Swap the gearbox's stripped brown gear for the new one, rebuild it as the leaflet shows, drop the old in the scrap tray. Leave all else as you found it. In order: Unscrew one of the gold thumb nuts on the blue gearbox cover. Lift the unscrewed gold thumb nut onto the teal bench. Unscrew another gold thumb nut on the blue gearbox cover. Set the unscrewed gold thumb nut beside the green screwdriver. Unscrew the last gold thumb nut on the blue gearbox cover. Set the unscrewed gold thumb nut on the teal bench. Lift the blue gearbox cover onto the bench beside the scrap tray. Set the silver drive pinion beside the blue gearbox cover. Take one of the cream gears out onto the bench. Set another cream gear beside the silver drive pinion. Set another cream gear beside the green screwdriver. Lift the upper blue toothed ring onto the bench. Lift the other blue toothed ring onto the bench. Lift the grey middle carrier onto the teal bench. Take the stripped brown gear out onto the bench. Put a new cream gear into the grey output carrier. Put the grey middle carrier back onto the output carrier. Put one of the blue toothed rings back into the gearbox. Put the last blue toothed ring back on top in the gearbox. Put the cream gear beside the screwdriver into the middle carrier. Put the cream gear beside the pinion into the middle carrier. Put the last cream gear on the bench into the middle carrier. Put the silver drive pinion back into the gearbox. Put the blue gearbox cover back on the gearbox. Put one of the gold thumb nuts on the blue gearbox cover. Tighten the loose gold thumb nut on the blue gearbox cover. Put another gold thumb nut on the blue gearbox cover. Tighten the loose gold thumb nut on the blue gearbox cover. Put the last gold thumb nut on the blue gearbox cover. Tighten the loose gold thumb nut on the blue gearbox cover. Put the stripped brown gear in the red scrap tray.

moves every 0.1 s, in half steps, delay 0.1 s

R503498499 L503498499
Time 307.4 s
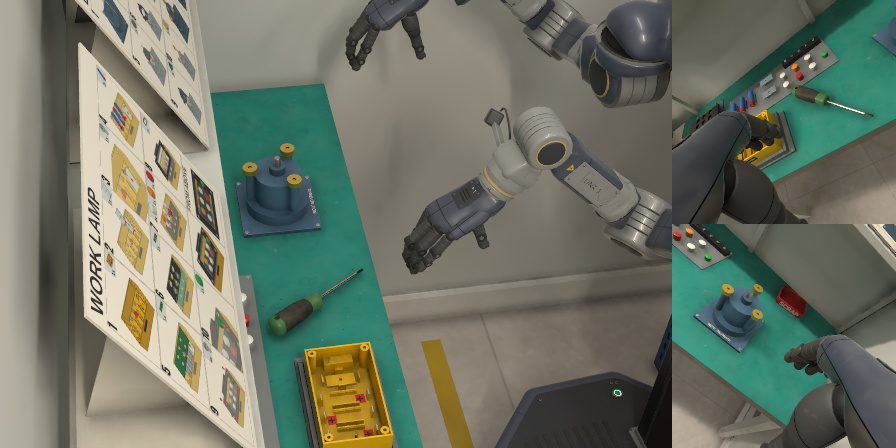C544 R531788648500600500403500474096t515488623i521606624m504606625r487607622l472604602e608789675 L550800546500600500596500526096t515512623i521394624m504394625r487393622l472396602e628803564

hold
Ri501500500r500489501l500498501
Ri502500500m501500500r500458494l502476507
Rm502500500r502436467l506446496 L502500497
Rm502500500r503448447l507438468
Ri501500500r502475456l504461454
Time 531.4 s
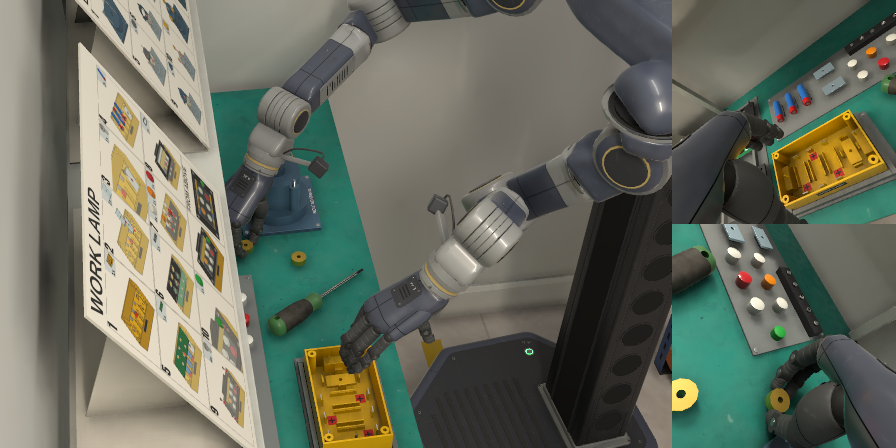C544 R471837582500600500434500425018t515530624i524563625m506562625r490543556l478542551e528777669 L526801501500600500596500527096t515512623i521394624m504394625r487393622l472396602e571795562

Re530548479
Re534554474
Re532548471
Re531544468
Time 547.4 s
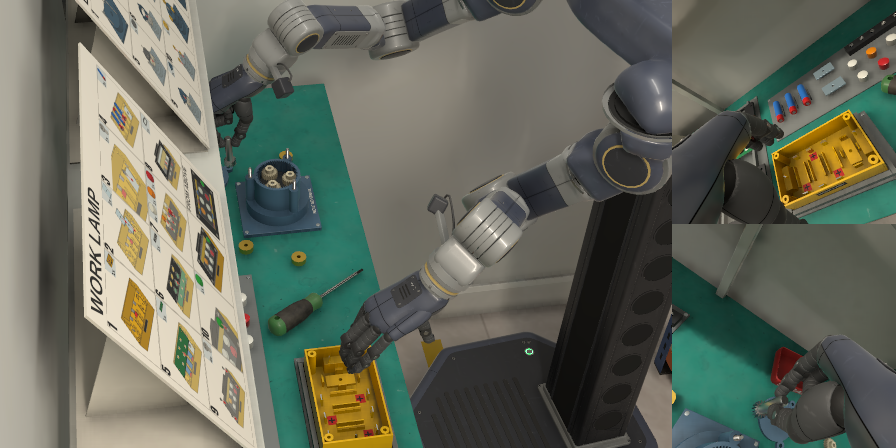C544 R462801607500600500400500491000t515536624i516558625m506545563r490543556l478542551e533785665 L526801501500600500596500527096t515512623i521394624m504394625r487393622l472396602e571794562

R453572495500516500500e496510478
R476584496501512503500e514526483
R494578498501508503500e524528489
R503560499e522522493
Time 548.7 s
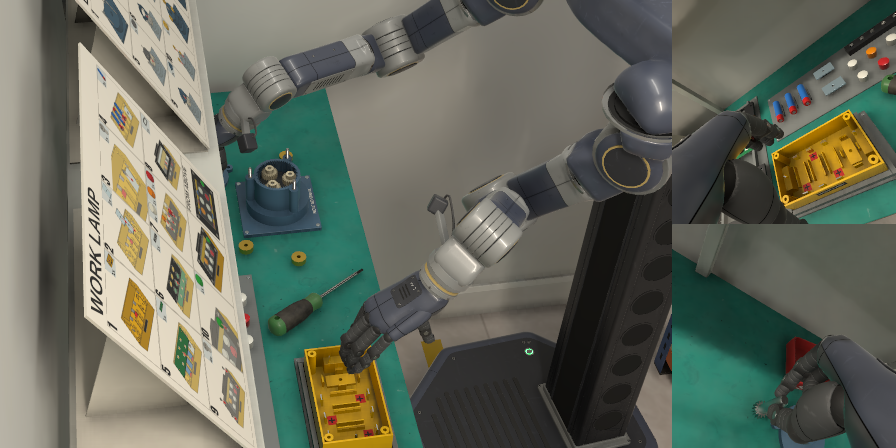C544 R453825606499600500400499503000t515536624i516558625m506545563r490543556l478542551e535790660 L526801501500600500596500527096t515512623i521394624m504394625r487393622l472396602e571794562

R503514499501500503500
Rt500511496
hold
hold
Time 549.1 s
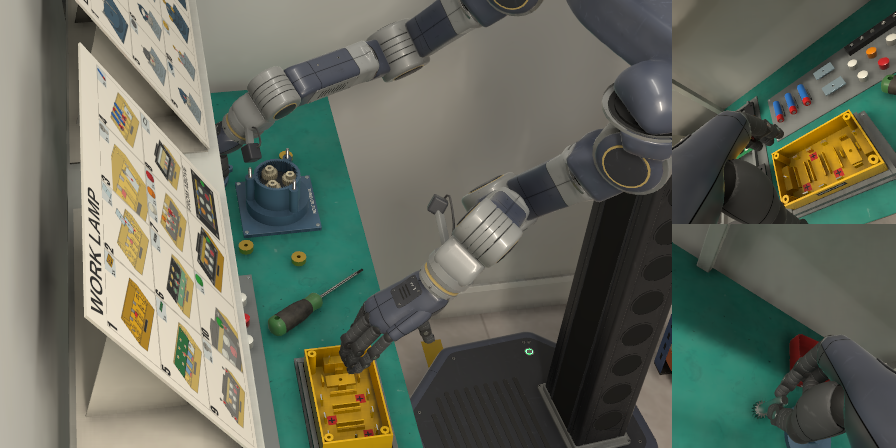C544 R453828606497600501400497503000t515536624i516558625m506545563r490543556l478542551e536792659 L526801501500600500596500527096t515512623i521394624m504394625r487393622l472396602e571794562

R503498499500502500500t500505498i501495498
Rt501500500i500499500
Rt501499500i500502500
R501494498t500497500i499503500
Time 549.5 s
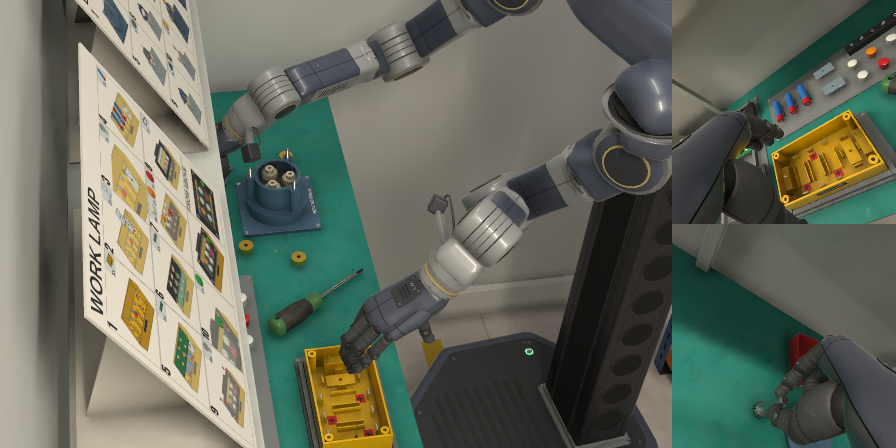C544 R453828606497600501400497504001t515536624i516558625m506545563r490543556l478542551e536792659 L526801501500600500596500527096t515512623i521394624m504394625r487393622l472396602e571794562

R501482498t500496500i499504500
R502472501
R503474499i500502500
R503478499t500498500i500501500m500498503r500499502l500499501
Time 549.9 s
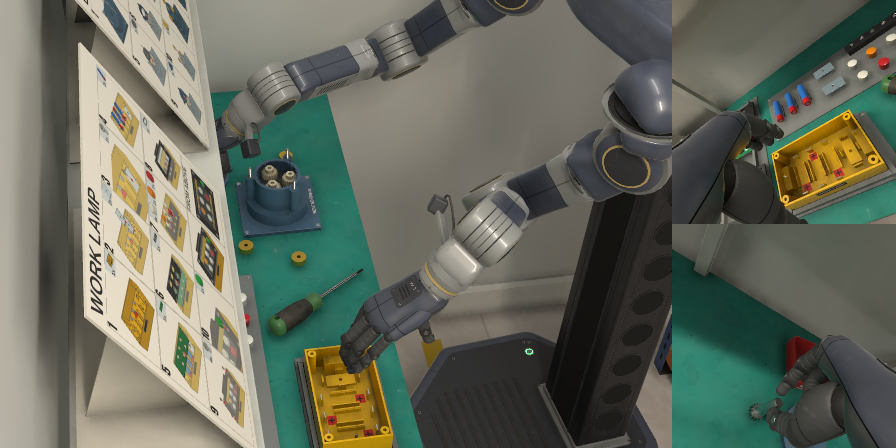C544 R453824605497600501400497504007t515531624i515562625m506545563r490543556l478542551e535791659 L526801501500600500596500527096t515512623i521394624m504394625r487393622l472396602e571794562

R506472499500502500500i500501500m500499507r500498506l501498505
R513462499500504500500m500501506r500498505l500498504
R535456497498512499500i500501500m500500504r500499507l501499506e493494503
R558452495499518497500m500500502r500499505
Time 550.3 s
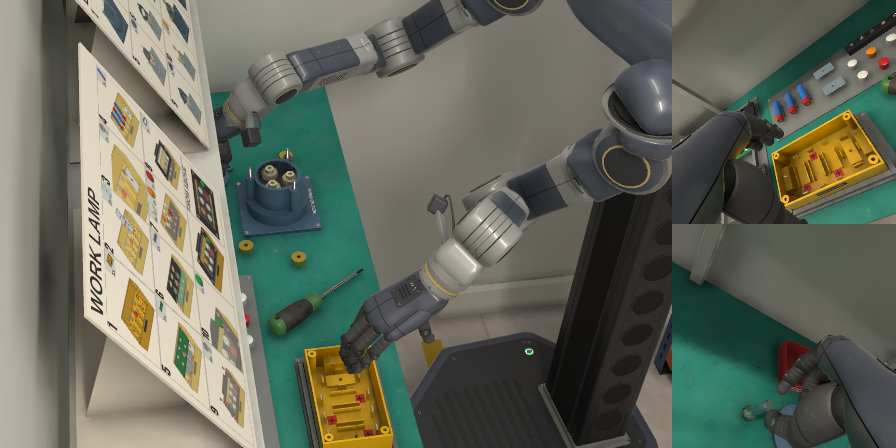C544 R454818606497600501400497505009t515530624i515564625m506543568r490541560l478540554e534790659 L526801501500600500596500527096t515512623i521394624m504394625r487393622l472396602e571794562

R577462496499522497500m500500502r500499504l501499504
R588478494499522497500m500500502r500500502l500500502
R585488494499522497500m500500502r500500501
R575492495501520496500m500500502l500500501e514514490
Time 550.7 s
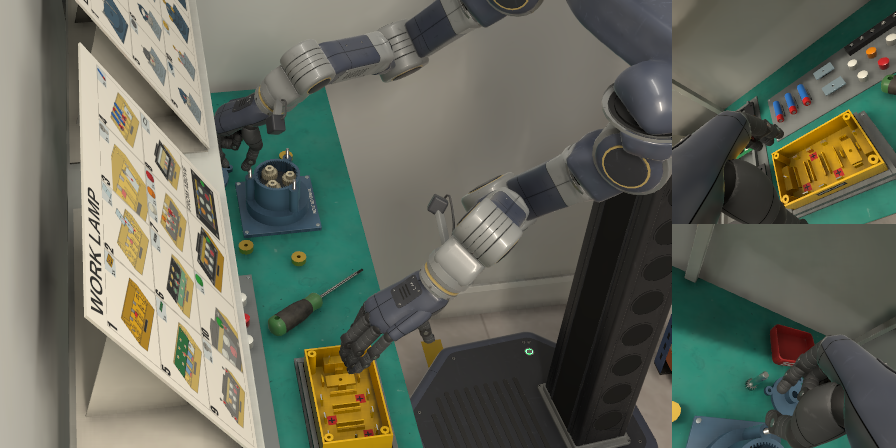C544 R469811605498600500402498520010t515530624i515564625m507544571r490540565l479539559e537792659 L526801501500600500596500527096t515512623i521394624m504394625r487393622l472396602e571794562

R557494497501514496500m500500502e507508493
R537496498499508497500m500500502e506506494
R520500499
R508500498501502498500
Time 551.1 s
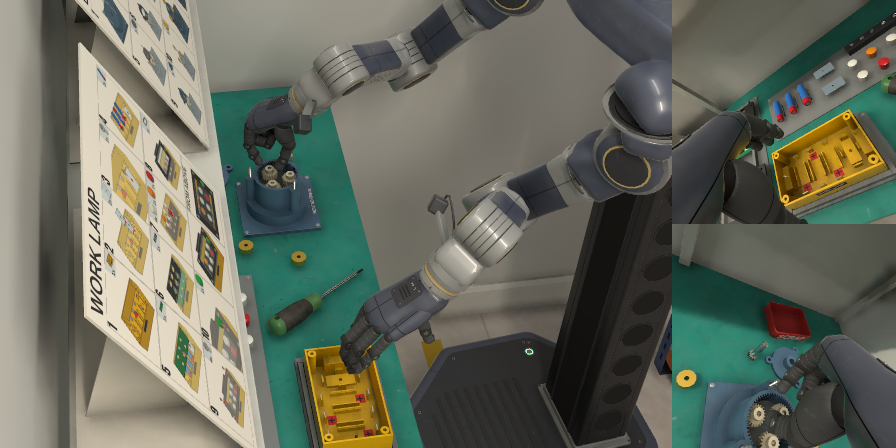C544 R481809604500600500405500531009t515530624i515564625m507543573r490540566l479539560e540795657 L526801500500600500596500527096t515512623i521394624m504394625r487393622l472396602e571794562

hold
hold
R502514501i500499500
R502530501500502500500t500504499i500495499m500500499r500500499l500500499
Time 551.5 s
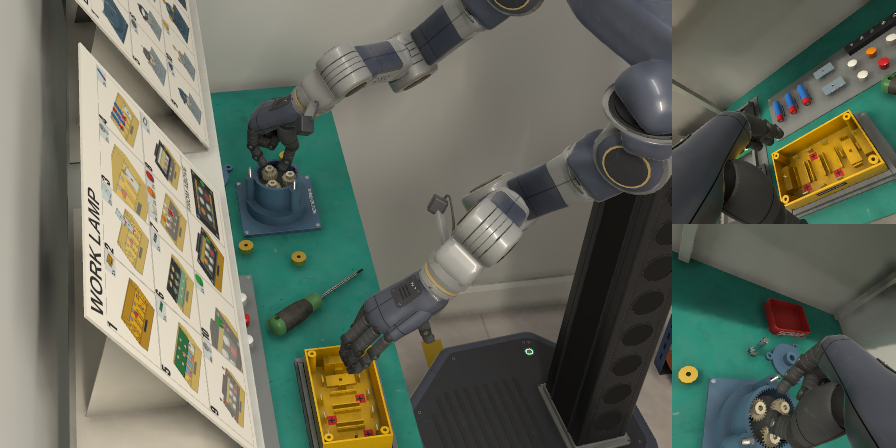C544 R482809604500600500405500532009t515530624i515564625m507543574r490540566l479539560e540795657 L526801501500600500596500527096t515512623i521394624m504394625r487393622l472396602e571794562

R502536501t500499500i500499500m499500500r500500501l501500500
R502536501t500504499i500496499r500500499l500500499
R501534498t500499501i500502501m500500501r500500501l500500501
R501528498
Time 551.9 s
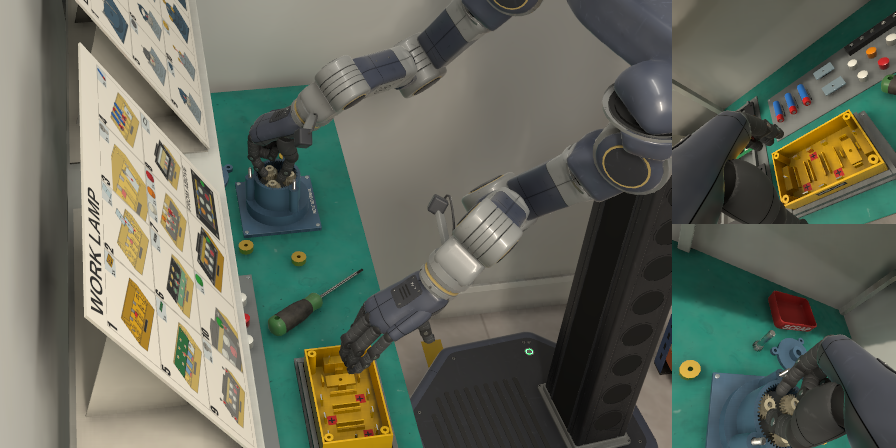C544 R482816604501600500405500533007t515531624i516562625m506543573r490540566l479539559e544798657 L526801501500600500596500527096t515512623i521394624m504394625r487393622l472396602e571794562

R503516499
R503504499
Ri499502500l501500500
Rt500498500
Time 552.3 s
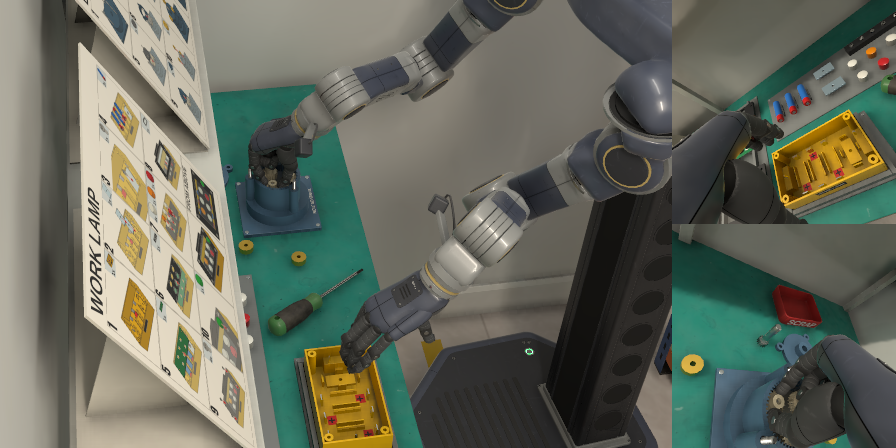C544 R482821604500600500405500533006t515532624i516562625m507543574r490540566l479539560e547799656 L526801501500600500596500527096t515512623i521394624m504394625r487393622l472396602e571794562

Rt500503500i500498500
Rt501504499i501496499m500500499r500500499l500500499
R501498498t501507498i501493498m500500497r500500497l500500497
R503484499e485492504
R503468499t500503499i500497499m500500497r500500497
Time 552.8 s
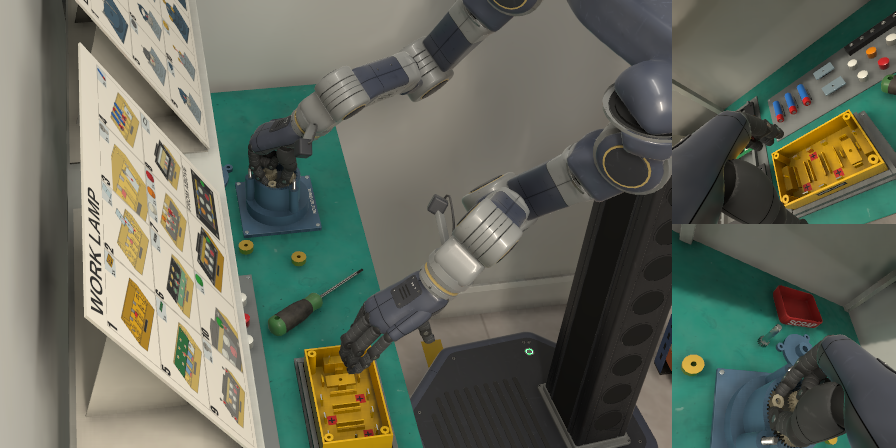C544 R482821604500600500405500532003t515534624i516560625m507543573r490540565l479539559e547799656 L526801500500600500596500527096t515512623i521394624m504394625r487393622l472396602e571794562

R503456499m500500497r500500497l500500498
R502456501m500500497l500501498
R500466500r500501498
R498478496500496500500
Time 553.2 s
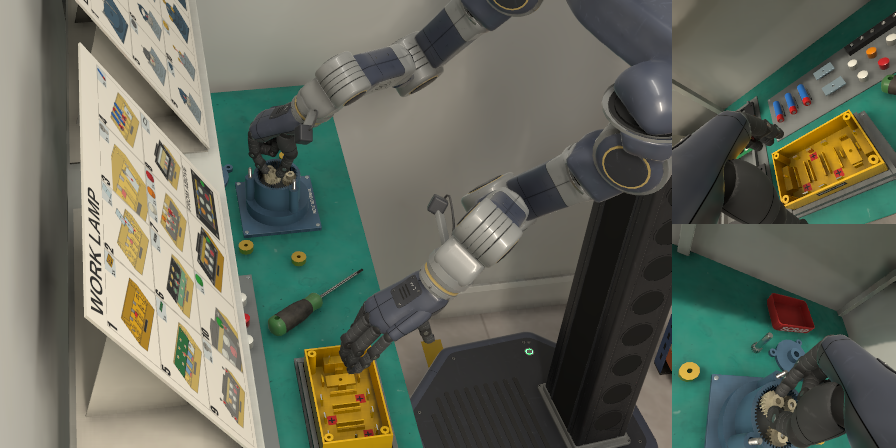C544 R482814604500600500405500533003t515534624i516559625m507544570r490540562l479539556e542797657 L526801501500600500596500527096t515512623i521394624m504394625r487393622l472396602e571795562

R484488487500486500500
R469496477500476500500
R458516470500470500500e482484505
R449534464499468502500e485486504
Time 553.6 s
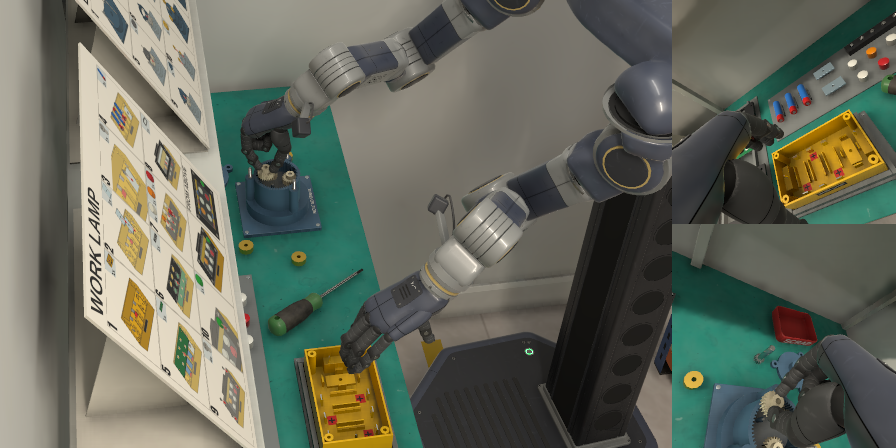C544 R478810601501600500403501523003t515534624i516559625m507544569r490541561l479540555e538794656 L526801501500600500596500527096t515512623i521394624m504394625r487393622l472396602e571795562

R448546463499466502500
R448554463499466502500i500497499m500500499l500500499
R454560467499470502500t500504499i500496499r500501499
R466560475499474502500t501505499i501495499m500500498r500501498
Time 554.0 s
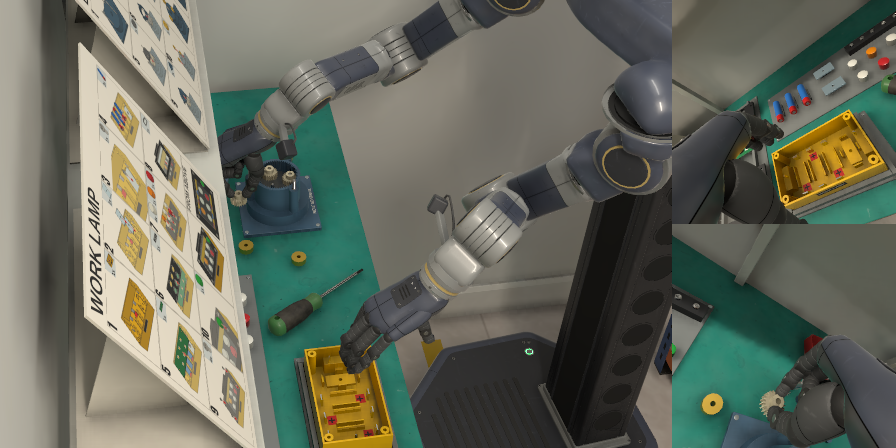C544 R467819593501600501400501498003t515534624i516559625m507544568r490541561l479540555e535792656 L526801501500600500596500527096t515512623i521394624m504394625r487393622l472396602e571795562

R481550485499482502500t501506499m500501498l500501498
R493538493499490502500m500501498r499501498
R499520497i501494498m500500498
Rt500503499i500496499
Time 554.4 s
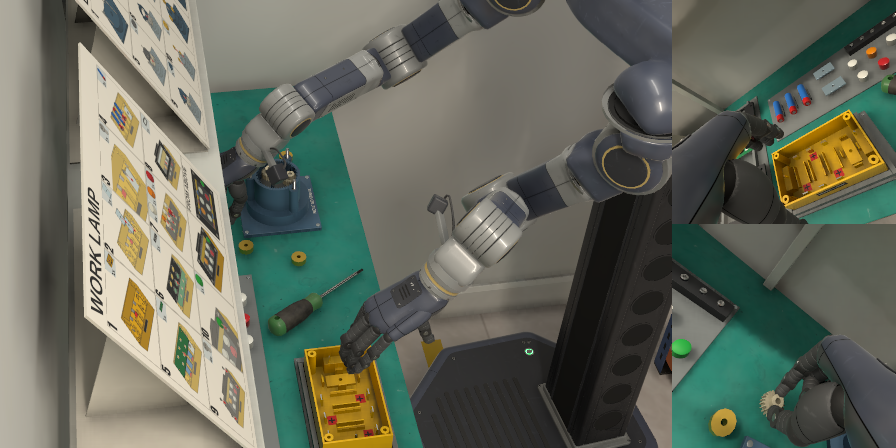C544 R461830590501600500401501484002t515534624i516559625m507545566r490542559l478541553e535792655 L526801501500600500596500527096t515512623i521394624m504394625r487393622l472396602e571794562

Rt500502499i500497499m500500501r500499501l501500501
Rl501499501
R503502499t500503499m500500502r500499502
R502508501496498499500l500499501e503500507
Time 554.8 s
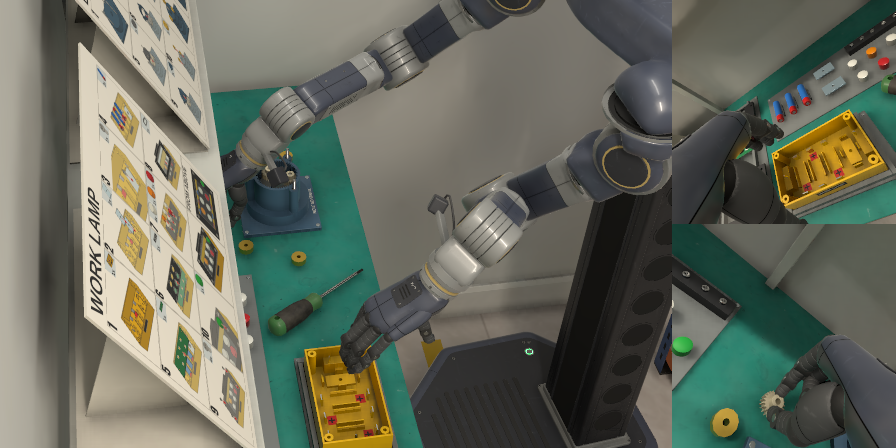C544 R461831590500600500401500484003t515534624i516559625m507544566r490542559l479541554e536793655 L526801500500600500596500527096t515512623i521394624m504394625r487393622l472396602e571794562

R501516503490498501500e511504509
R502516504493500500500
R504514501
R503508499
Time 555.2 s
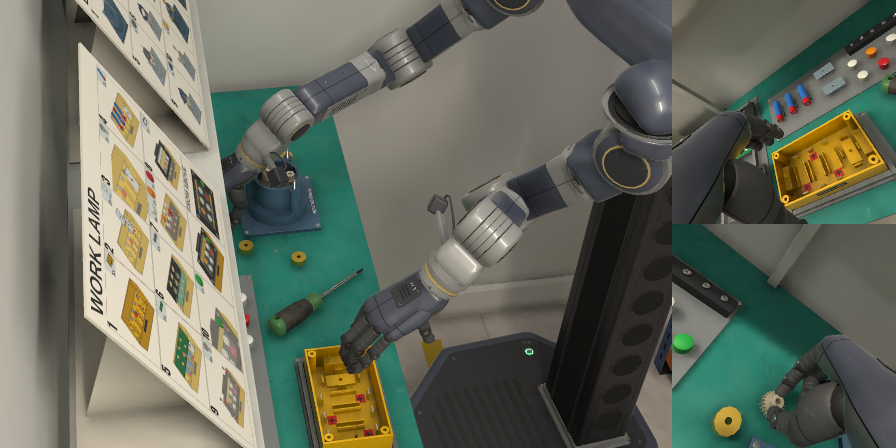C544 R461834590500600496401500483003t515534624i516559625m507544567r490541560l478540555e538794657 L526801501500600500596500527096t515512623i521394624m504394625r487393622l472396602e571794562

R501502498
hold
hold
R502498501500502500500t500503500i500498500m500500501
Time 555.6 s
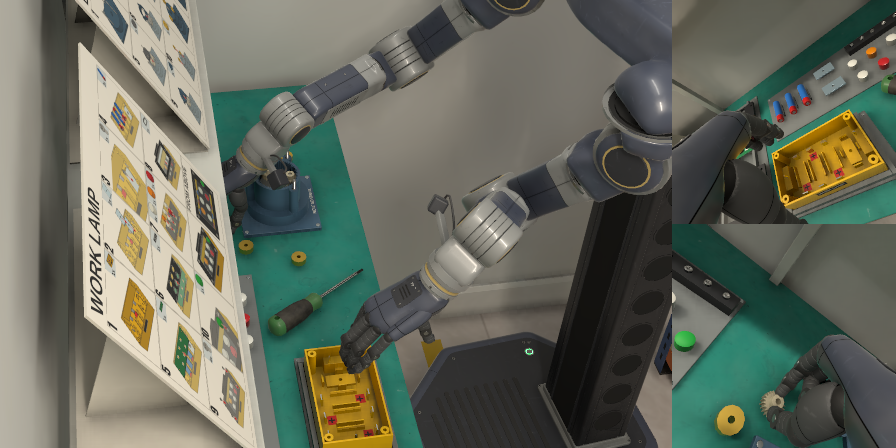C544 R461835590500600496401500483003t515534624i516559625m507544567r490541560l478540555e538794657 L526801500500600500596500527096t515512623i521394624m504394625r487393622l472396602e571794562

Rt500501500i500499500m500500501
R503498499t500499500i500501500m500500499
R503496499500498500500t500498500i500502500m500500499
R501488498t500496500i500504500
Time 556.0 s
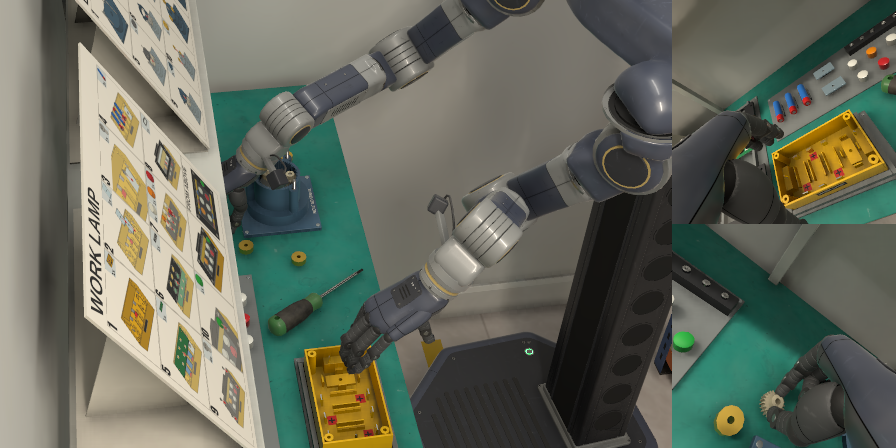C544 R461835590500600496401500484004t515533624i516560625m507544568r490541560l478540555e538794656 L526801500500600500596500527096t515512623i521394624m504394625r487393622l472396602e571794562

R500480500t500496500
R503474499500498500500i499504500m500500502r500500502l500500502
R507466504500496500500t500498500i499503500l501499502
R514450514502488501500r500500503l501499503
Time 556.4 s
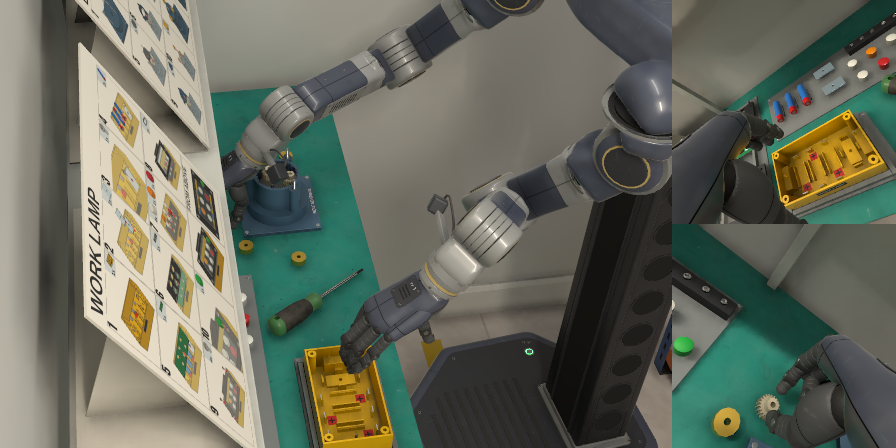C544 R461832590501600495402500483010t515529624i516563625m507544567r490541561l478540555e537793657 L526801501500600500596500527096t515512623i521394624m504394625r487393622l472396602e571794562

R524434525502482501500t500499500m499500502
R536428540502476501500i500501500m499500502r500500502l500500502e510484547
R545430552503470499500t500499500r500500502
R551438558503466499500m500500502l500500502
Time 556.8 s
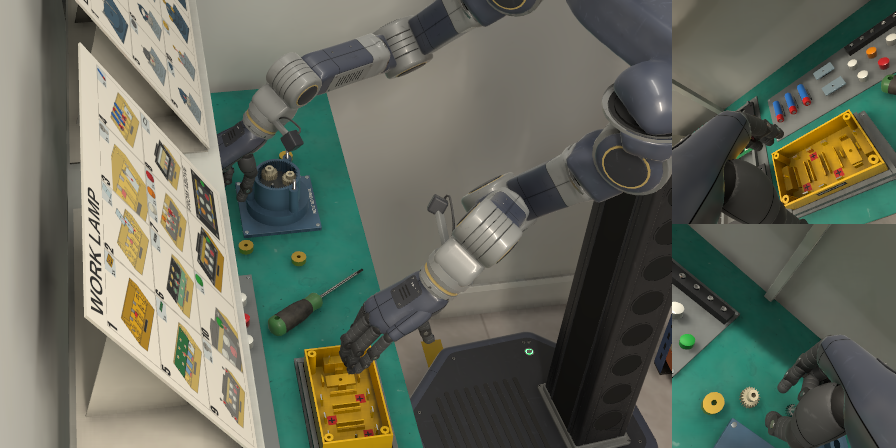C544 R466819595500600497404499471012t515528624i515566625m506544570r490541564l479539558e538791664 L526801500500600500596500527096t515512623i521394624m504394625r487393622l472396602e571795562

R552446559503466499500m500500502
R552462556503468499500m500500502r500499501
R546478550503470499500m500500502
R533502534503478499500m500500502
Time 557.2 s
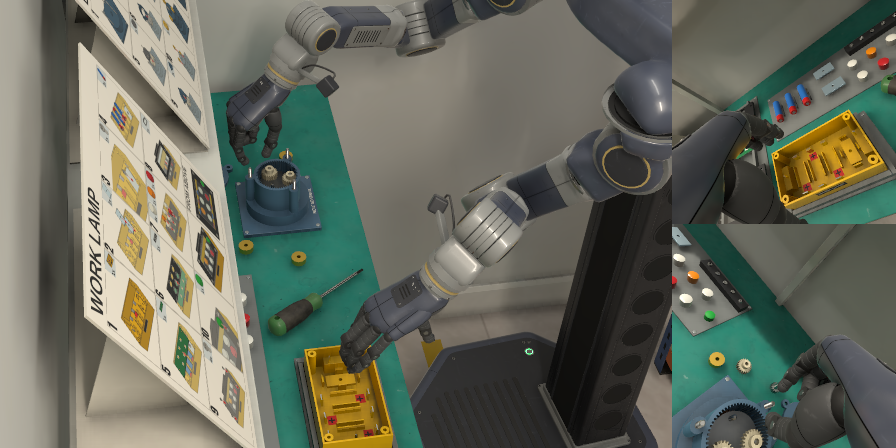C544 R475808607500600498413499451013t515528624i515566625m506544572r490541565l478539560e546789675 L526801501500600500596500527096t515512623i521394624m504394625r487393622l472396602e571795562

R516518516503486499500
R507516504
hold
hold
